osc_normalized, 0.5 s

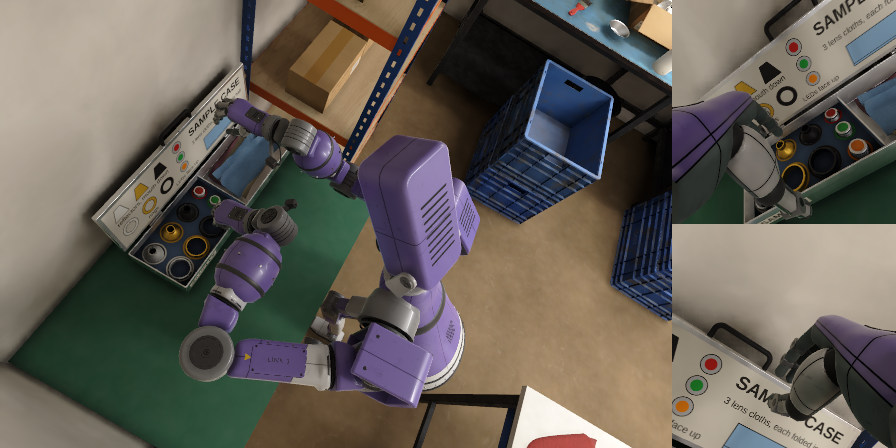R 625 -180 285, 55 -2 -84, 84 -3 55, 22, tips 15 28 124, 21 65 126, 4 65 125, -13 66 122. L 490 8 189, 12 -1 -99, -99 3 -12, 57, tips 15 3 125, 15 -96 126, 6 -44 74, -10 -40 66. Base. Camera 287 357 1175, -4 -45 -89, -87 -42 25

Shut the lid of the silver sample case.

[0.336, 0.261, 0.062, -0.005, -0.123, 0.006, 0.54, 0.000, 0.000, 0.000, 0.000, 0.000, 0.000, 0.000, 0.000, 0.000, 0.000, 0.000, 0.000, -0.164, 0.330, 0.092, 0.000, -0.032, 0.027, -0.19, 0.000, 0.000, 0.000, 0.000, 0.000, 0.000, 0.000, 0.000, 0.000, 0.000, 0.000, 0.000, 0.000, 0.000, 0.000]
